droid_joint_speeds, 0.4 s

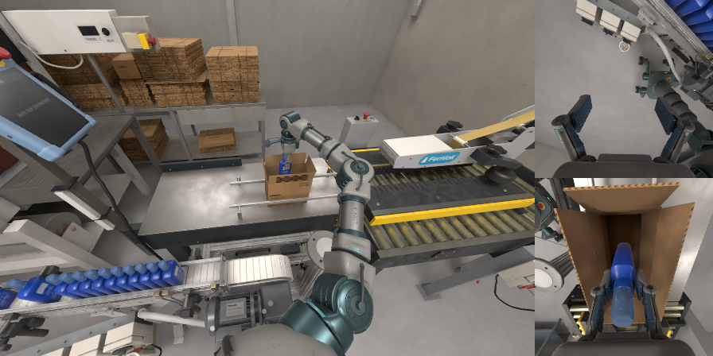R joints 119 61 -110 65 100 -99 -56, 521 -537 261, -1 0 -100, 85 -53 -1, 33. L joints -1 115 21 108 119 -97 25, 364 429 345, 0 0 -100, 0 -100 0, 96. Torso joints 352. Base. Head -39 46. Camera 75 -52 833, 54 -44 -72, -63 -77 0

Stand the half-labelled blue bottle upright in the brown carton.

[-0.29, 0.10, -0.13, 0.17, 0.00, 0.44, 0.06, 1.00, 0.00, 0.00, 0.00, -0.01, 0.01, -0.01, 0.00, 0.00, -0.003, 0.000, 0.000, 0.000, 0.00, 0.00]
